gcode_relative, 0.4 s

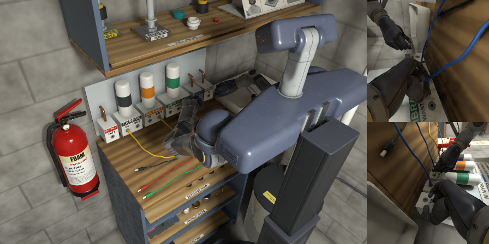R 656 -338 98, 73 1 -68, -1 100 1, 13, tips 18 27 106, 17 67 108, 6 44 74, -10 40 65, -22 40 58. L 663 -149 71, 73 -1 -69, 2 100 0, 1, tips 12 -35 105, 19 -56 108, 6 -45 62, -10 -44 56, -22 -42 51. Base. Camera -330 622 1040, 62 -45 -65, -58 -82 1

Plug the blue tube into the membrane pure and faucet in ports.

T1 G91 G1 X2.6 Y-0.9 Z-1.3 A0.0 B0.0 C0.0 S13.3
T1 M100 (little) 0.9 -1.2 1.9
T2 G91 G1 X3.6 Y-0.6 Z-3.4 A0.3 B-0.3 C0.1 S0.5
T2 M100 (thumb) -1.6 6.3 4.7
T2 M100 (index) -1.7 -4.8 5.0
T2 M100 (middle) 0.0 0.0 -1.1
T2 M100 (little) -0.4 -1.1 -1.1
